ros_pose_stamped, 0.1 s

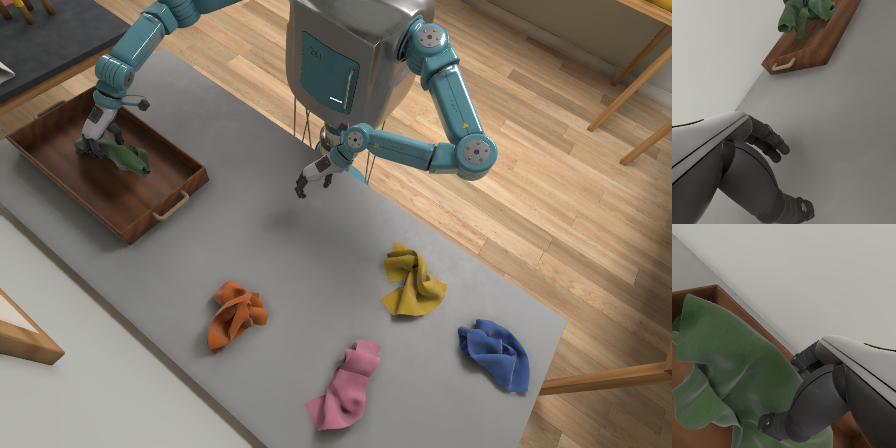R 680 -341 913, 7 0 -100, 100 0 7, 32, tips 15 19 125, 21 66 126, 4 66 126. L 390 167 900, 1 0 -100, -88 47 -1, 60, tips 15 -9 125, 21 -85 126, 4 -84 126. Base. Camera 895 493 1792, -44 -20 -87, -59 80 12
right_pose: {position: {x: 0.6803, y: -0.3408, z: 0.9126}, orientation: {x: 0.706, y: 0.707, z: 0.026, w: 0.024}}
right_gripper: {position: 0.0322}
right_thumb: {thumb_x: 0.0153, thumb_y: 0.0188, thumb_z: 0.1249}
right_index: {index_x: 0.0214, index_y: 0.0657, index_z: 0.1259}
right_middle: {middle_x: 0.0040, middle_y: 0.0663, middle_z: 0.1261}
left_pose: {position: {x: 0.3897, y: 0.1666, z: 0.9003}, orientation: {x: -0.516, y: 0.857, z: -0.002, w: 0.002}}
left_gripper: {position: 0.0602}
left_thumb: {thumb_x: 0.0147, thumb_y: -0.0091, thumb_z: 0.1247}
left_index: {index_x: 0.0211, index_y: -0.0845, index_z: 0.1257}
left_middle: {middle_x: 0.0042, middle_y: -0.0842, middle_z: 0.1255}
base: {forward: 0.0000, left: 0.0000, turn_left: 0.000}

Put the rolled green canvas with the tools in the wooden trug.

right_pose: {position: {x: 0.6803, y: -0.3409, z: 0.9065}, orientation: {x: 0.706, y: 0.707, z: 0.025, w: 0.025}}
right_gripper: {position: 0.0176}
right_thumb: {thumb_x: 0.0161, thumb_y: 0.0338, thumb_z: 0.1220}
right_index: {index_x: 0.0210, index_y: 0.0585, index_z: 0.1242}
right_middle: {middle_x: 0.0046, middle_y: 0.0611, middle_z: 0.1247}
left_pose: {position: {x: 0.3896, y: 0.1666, z: 0.9003}, orientation: {x: -0.516, y: 0.857, z: -0.002, w: 0.002}}
left_gripper: {position: 0.0606}
left_thumb: {thumb_x: 0.0148, thumb_y: -0.0089, thumb_z: 0.1246}
left_index: {index_x: 0.0211, index_y: -0.0847, index_z: 0.1257}
left_middle: {middle_x: 0.0042, middle_y: -0.0843, middle_z: 0.1256}
base: {forward: -0.0001, left: 0.0002, turn_left: 0.000}
